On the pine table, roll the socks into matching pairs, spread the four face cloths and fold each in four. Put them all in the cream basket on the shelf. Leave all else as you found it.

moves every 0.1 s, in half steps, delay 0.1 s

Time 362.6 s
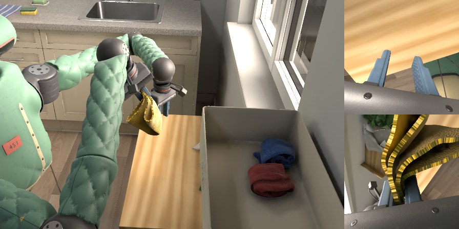C534 R483647483543587523423549459010e446646355 L492701540500600500438500421035e452670656

R516418444499514504500
R516418442499514504500e466440479
R517418440499514504500e455426475
R515420438499516504500e462442478
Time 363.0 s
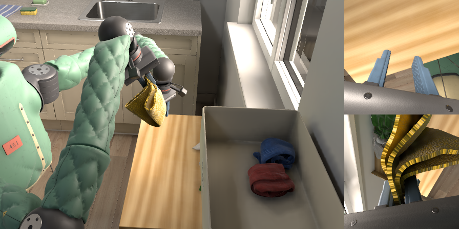C534 R487630472543588518418547467010e440635351 L492702540500600500438500421035e452670656

R517428438499516504500e461444482 L499498498500502500500
R522430435499516504500e453436480 L507502496500506500500
R520432435497516503500e457444483 L516508494500512498500
R520438435497514503500e458448486 L523510491500514498500
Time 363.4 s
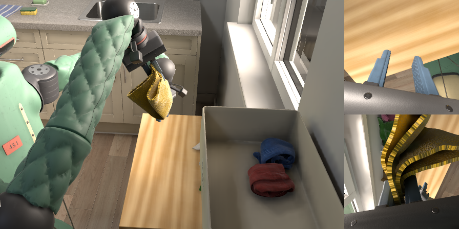C534 R492614459542590513414544475010e429620346 L493702540500600500437500422035e452670656

R522442433499514504500e460452488 L528514488500514498500
R523444431500514502500e468468488 L532514487500514498500
R523450430500514500500 L532516485502514499500
R527448424500514500500e473476491 L539518485503514497500
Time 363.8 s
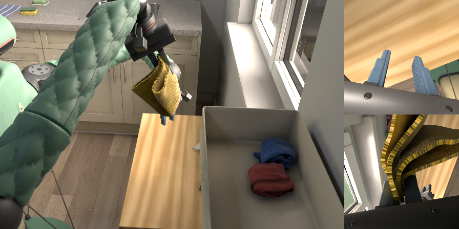C534 R497602445541591508411542482010e420610342 L499705538501600501429501429035e456671654

R528448420500514500500e463466491 L539520485501514496500
R526448420500514500500e471472493 L539520485500514498500e526506479
R529450416500514500500 L539520485500514498500
R533454413500514500500 L541518483500514498500
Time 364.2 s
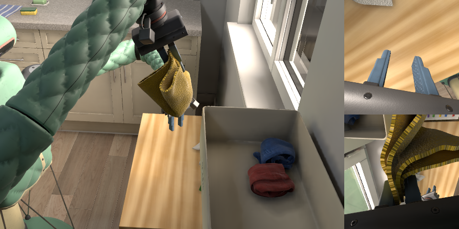C534 R503592429541591504410542490010e413604340 L507710535502600502422503437035e460673650

R534460412500514500500 L539520483500514498500
R533466415500514498500 L539520485503514497500
R534470418500514498500e491490502 L537518484503514497497
R535478422500514500500e495488505 L534516486500514498500
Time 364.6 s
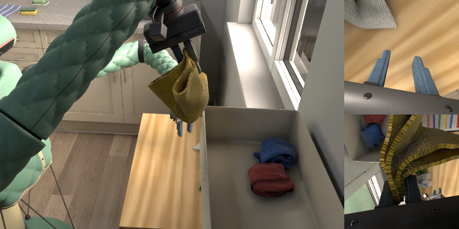C534 R511584411542591501409542498010e410603338 L516715531503600502416504446035e465675645

R537482423500514500500e502496507 L534514488500514498500
R542492428500512498500 L528512488500514498500
R549500425500510498500 L525512490500514498500
R555506427500508500500 L521508491501514496500
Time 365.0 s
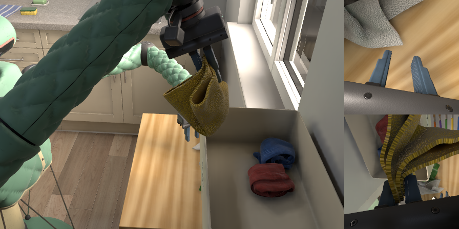C534 R519581395542591497409542506010e408601339 L523719529504600503411505455032e469677641

R561506426500510500500 L514506493501514496500
R565508427500510498500 L507502496500510498500
R564510431499508498500
R562512431498508500500
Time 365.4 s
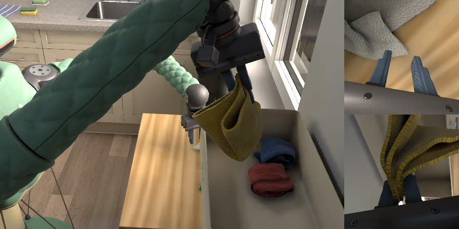C534 R533583380541591495410542511010e413602341 L527721528506600502407507463032e470678640

R561512435500510500500
R557512444500510498500
R549510450500510498500
R539508458500508498500
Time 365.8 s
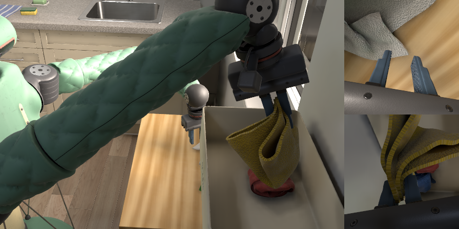C534 R548586365541591493410542516010e421604348 L527721528506600502407507463032e470678640

R529504466500508498500
R515502481
R501498494500504500500
R496498499
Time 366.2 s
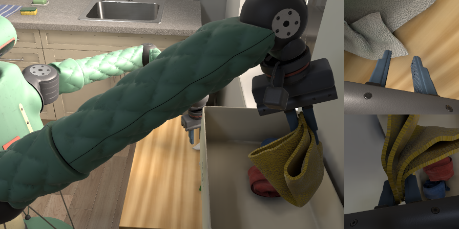C534 R554588360541591491411542519010e423604350 L527721528506600502407507463032e470678640

hold
hold
hold
hold
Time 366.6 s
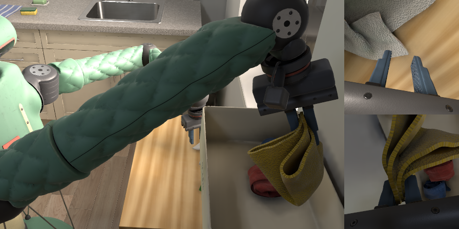C534 R554588360541591491411542519010e424604350 L527721528506600502407507463032e470678640

R496496499500502498500
hold
hold
hold
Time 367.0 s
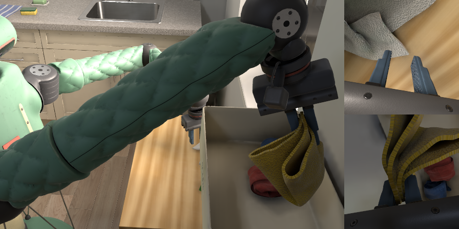C534 R554588360541591491411542519010e423604350 L527721528506600502407507463032e470678640

hold
hold
hold
hold
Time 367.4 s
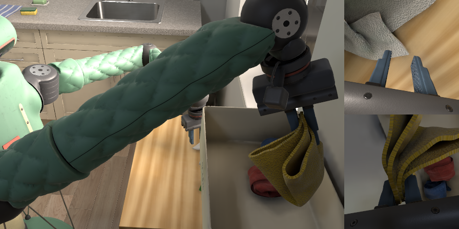C534 R554588360541591491411542519010e423604350 L527721528506600502407507463032e470678640

hold
hold
hold
hold
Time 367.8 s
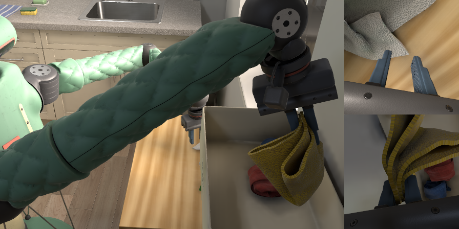C534 R554588360541591491411542519010e423604350 L527721528506600502407507463032e470678640

hold
R497514495502502500500
R500530492501502502500
R505546487501502504500
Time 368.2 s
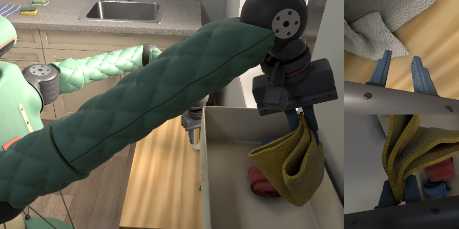C534 R554588360541591491411542519010e423604350 L527721528506600502407507463032e470678640

R507550487
R505556489503502503500
R503556488503500503500
R500550490503500505500
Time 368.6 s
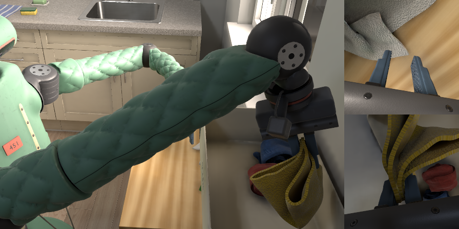C534 R555600357539592491410540520010e424610346 L527721528506600502407507463032e470678640

R499544494
R496536501
R493532504500504500500
R487526509500504498500
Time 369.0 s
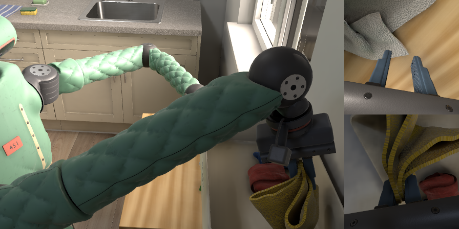C534 R556610356537593492409538519010e423615342 L527721528506600502407507463032e470678640

R485524511e495518488
R483522510501502496500
R482522506
R485522503500502498500
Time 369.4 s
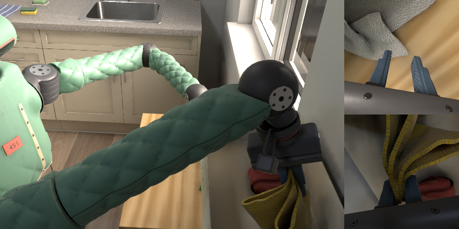C534 R553616359539592491411540520010e419619336 L527721528506600502407507463032e470678640

R487522501
R485520501500502498500
R486520499
R488520499500502498500
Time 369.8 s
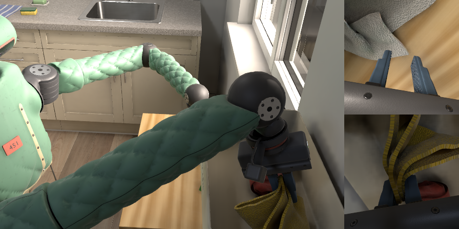C534 R552621359540591491411541521010e417621333 L527721528506600502407507463032e470678640

R488520497
R490520498
R490520498
R493520496
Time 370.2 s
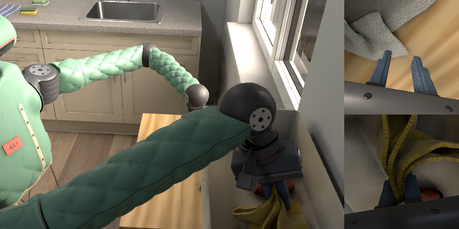C534 R550626359541591490412542521010e415623330 L527721528506600502407507463032e470678640

R493516494500500498500
hold
R495502497
hold
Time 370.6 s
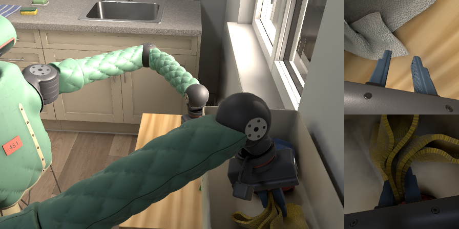C534 R549629359541591490412542520010e413626328 L527721528506600502407507463032e470678640

hold
hold
R496498499500502502500
R493496504501504504500
R489492510504508509500
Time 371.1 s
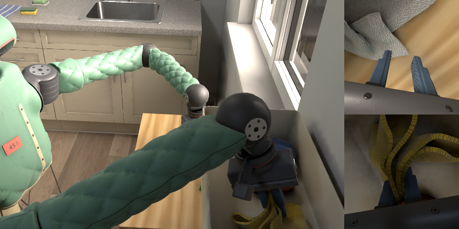C534 R549629359540591490411542520010e413626328 L527721528506600502407507463032e470678640

R486490515505510512500
R484488517505510514500
R482490516503510513500
R482492514503510513500
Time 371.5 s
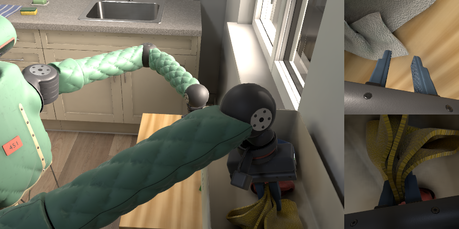C534 R546628362532594490410534526010e416623331 L527721528506600502407507463032e470678640

R480494514505508514500
R479496511507508514500
R477500511507510514500
R477500509504510515500
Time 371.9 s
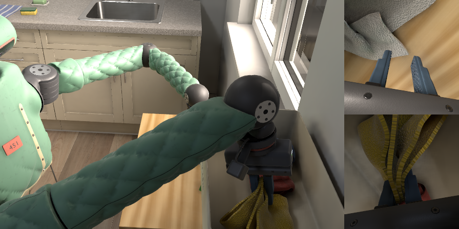C534 R542628365522597492409524533010e418621334 L527721528506600502407507463032e470678640

R479500509506510516500e519490523
R484498508507508514500e517484523
R489496503504506509500
hold
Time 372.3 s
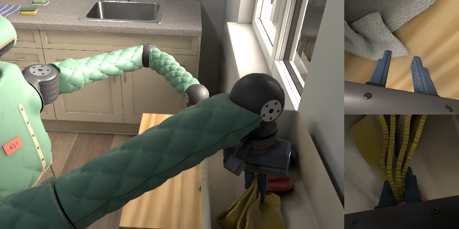C534 R540628367514599494409515538010e418619336 L527721528506600502407507463032e470678640

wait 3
R496498499
hold
R494500499
hold
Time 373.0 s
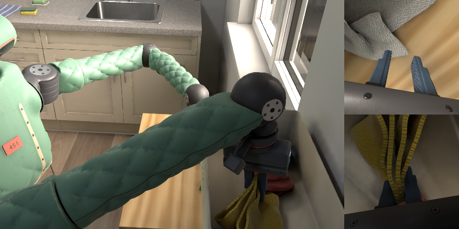C534 R540628367513599494409514539010e419618336 L527721528506600502407507463032e470678640

hold
hold
R498498491
R497498485500500500510
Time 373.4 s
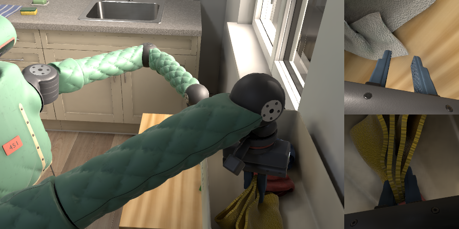C534 R539628367513599494409514539010e418618336 L527721528506600502407507463032e470678640

R495496486502500500508
R491492494502500500526
R488488499
R487484503500502500526
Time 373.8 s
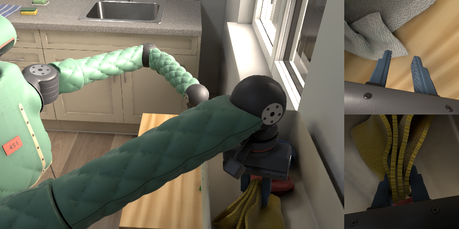C534 R539628365513599495409514539034e418619335 L527721527506600502407507463032e470678640

R485478504e507490512
R485474504500500500514e503482513
R485470504
R486466505
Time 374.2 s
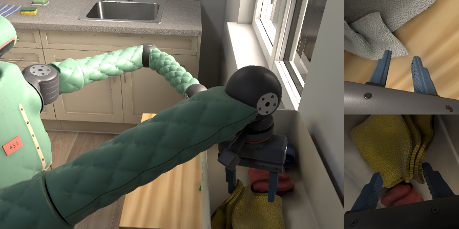C534 R536623366513599494409514539064e416616335 L527721528506600502407507463032e470678640

R492460508
R497452512499500498500e511468530
R502444517497500495500e508452537
R502436519497500495500e512454542
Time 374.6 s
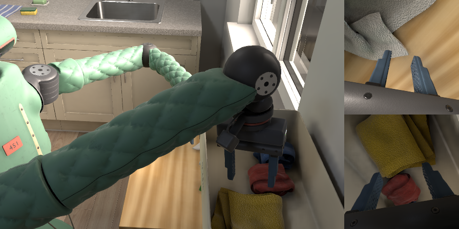C534 R536615368514599494409515539064e416610338 L527721527506600502407507463032e470678640

R502436519499500496500
R502442517499500496500
R503452513497500495500
R500460508497500495500
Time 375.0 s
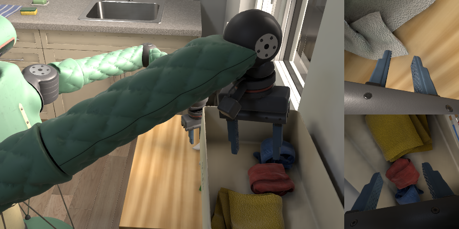C534 R537603372517598493410518539064e416602344 L527721528506600502407507463032e470678640

R497476503499500496500
L496496499
hold
hold
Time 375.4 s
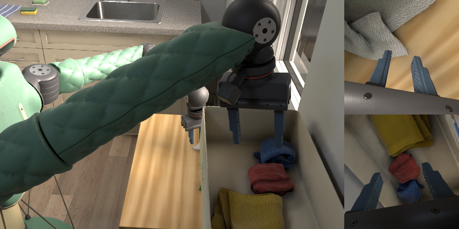C534 R537599373519598492410521539064e416599346 L527721528506600502407507463032e470678640

R484496523500490502497 L498514500500508500500
R472492547499480504495 L498530501500516500500
R465486559499478504500e497482514 L498538501500518500500
R465488557501482502500e492476515 L498532501500516500500
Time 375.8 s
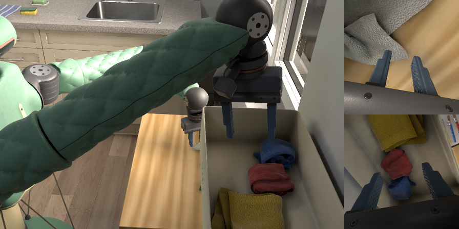C534 R534598380518598493407519530064e416599346 L527725528506600502405507470032e470679641

R463486557501482502500e499484512 L496524499500512500500
R464490555501482502500 L496514499
R465488557501484502497e507490514 L499506498
R465490557501484504495e497476520 L500502500500500500490
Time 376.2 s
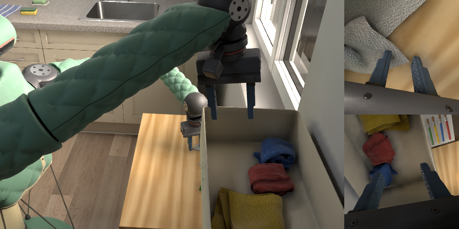C534 R526596394517598496403518517055e411593347 L527731528506600502403507476032e469681641

R465488559501484504500e499476522 L502500500
R464488561501484502500 L506498501500500500490
R469492560501484502500 L510500502500500500490
R471496559501482502496 L510500500500498500490
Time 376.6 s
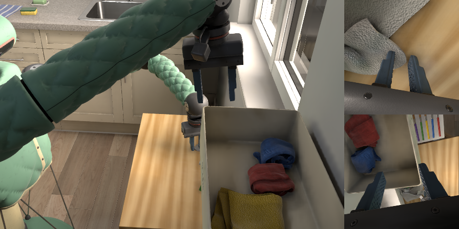C534 R521594405515599497401516507054e409589349 L528731528506600501403507477015e469681641

R471498559501484504500 L510500500500498500493
R468500562499486504500 L510500502502500500494
R470504563500490502500 L508500502
R473510561500492502500 L504498501500500500495
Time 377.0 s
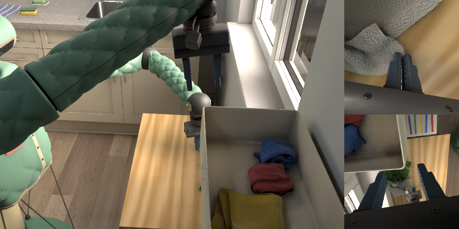C534 R515595418513599499401513496050e411588352 L530731529506600502403506476004e470681640

R475516560501494502500 L496488499500502500500
R475520560501494504497 L488476499500504498500e502492499
R475526554500494502500 L482464498500504498500e502484500
R475530554500494502497 L480456497500504500500e502488500
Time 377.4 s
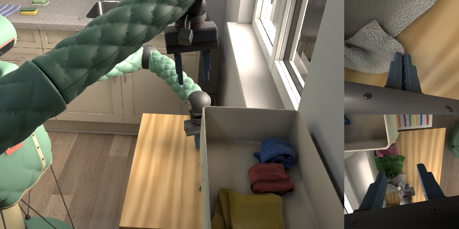C534 R510600432511599499401511490047e413587355 L529727529507600502403507478002e469679641

R477534552501494502500 L476458496500506500500e502492499
R482532549501494502500 L476464498
R489522530500496502500 L484478500500502500500
hold
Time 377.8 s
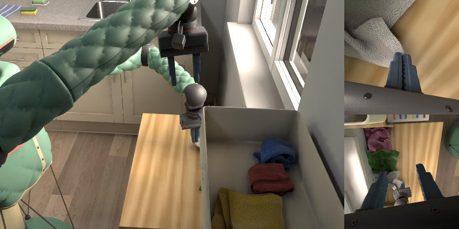C534 R507606442510599499401510487045e415588356 L525721529507600502402507481002e469677642

hold
L499494498
hold
L498496500
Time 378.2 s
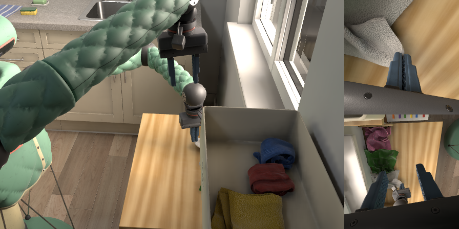C534 R507607442510600499401509487045e415588356 L525720529507600501402507481002e469677642

R496496499
hold
hold
R497496497
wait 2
R491516518500498500500 L484486500500508500500
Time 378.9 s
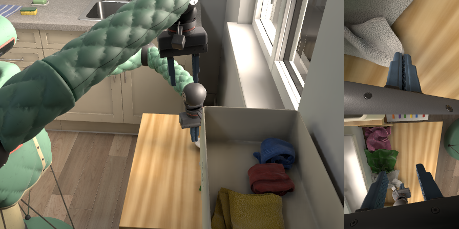C534 R507606442510600499401509487045e415588356 L525720529507600501402507481002e468677642

R486534540500496502497e523508516 L469476501500514500500
R483544552500494502500e528510519 L458470504500516500500
R484544548500492502500e530514520 L453470507500516500500
R490548543501492502500e533518518 L447472506500516500500
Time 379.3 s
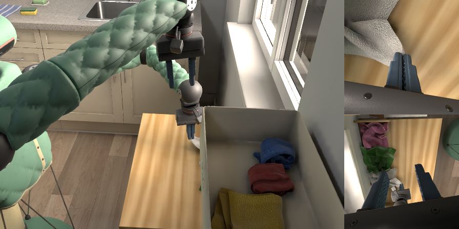C534 R505612449509600499402508484042e417588358 L520717529507600501401507488002e467675644

R492550539501494504500e537522519 L445474507502516500500
R497552536e537522517 L444478509501514502500
R500556533500498502497 L446482510500514502500
R501556529500498502497 L448484510500516500500
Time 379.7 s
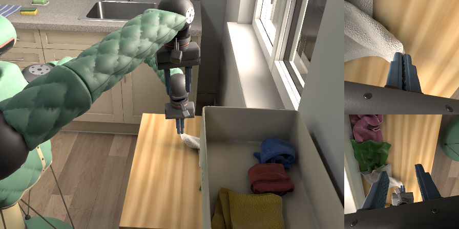C534 R504625459506600499402506480042e424592361 L508712531507600500400507501002e461673649

R500558527 L450490510500516500500
R503562523501498502500 L451496515500516500500
R503560521 L454502520501516502500
R503562521 L455508524501516502500
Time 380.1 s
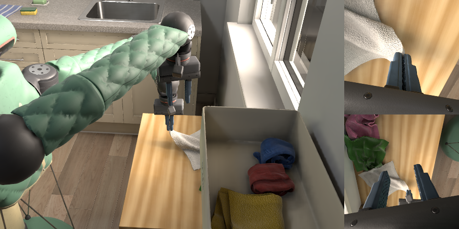C534 R505636464505600499402505479039e427595363 L499711534507600499401507510002e457672653

R505562522 L456516530501516502500
R505560520500500502500 L457520535500516502500
R504562517 L458522537499516504500
R504562517 L462524536501516504500
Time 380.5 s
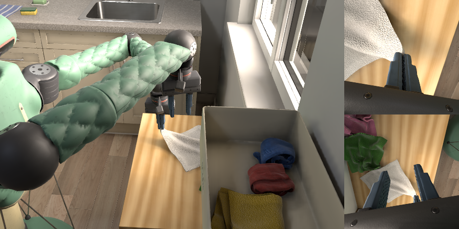C534 R506650468504600499402504478039e432600364 L490714540506600499403506522002e448672659

R504562515502498500497 L465524535501516502500
R506562516501498502500 L467522533501516502500
R506562516 L470522532500516502500
R506562516 L474520529500512502500
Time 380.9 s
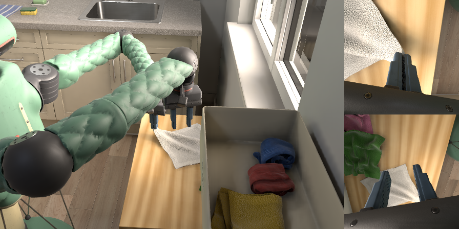C534 R508665473502600500403502478036e439608367 L482720549503600499406503534002e435671667

R505564514500498500500 L477518527501510502500
R505562514500498502500e528532519 L480516524501510502500
R504562515501498502497e529532524 L482516522501510502500
R506562516501500502500 L485512521501510502500
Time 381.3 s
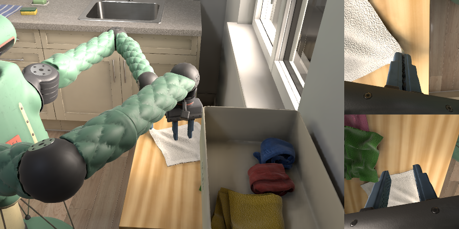C534 R510679476501600499403501477036e443613369 L478725554501600499409502541002e427670671

R505560514501500502500 L486508517501510502500
R502534507 L492504508
hold
R496498499
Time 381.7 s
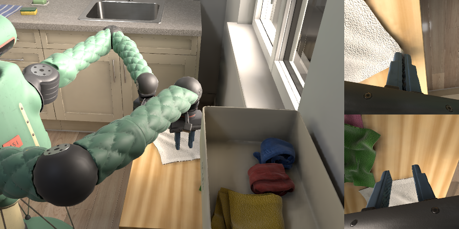C534 R511689478500600500403500477033e446617371 L476727557500600500411500545002e424669672

hold
hold
R498496500
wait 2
L491500504503500505500
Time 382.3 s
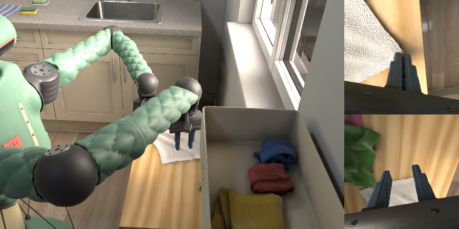C534 R511689479500600500403500477033e446617371 L476727557500600500411500545002e424669672

L483506510504498509500
L481508512503498511500
L481506510503498511510
hold
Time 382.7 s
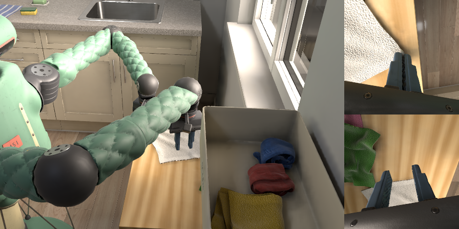C534 R511689479500600500403500477033e446617371 L474728559495600501411495544002e424669672

L493498502501500502518
L498494501
L498490500500500500512
L498488500
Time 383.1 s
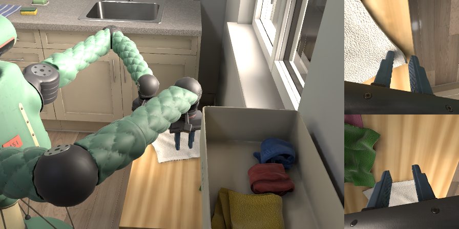C534 R511689479500600500403500477033e446617371 L473729560491600503411491544024e423669672

L496490499
L496492499
hold
hold
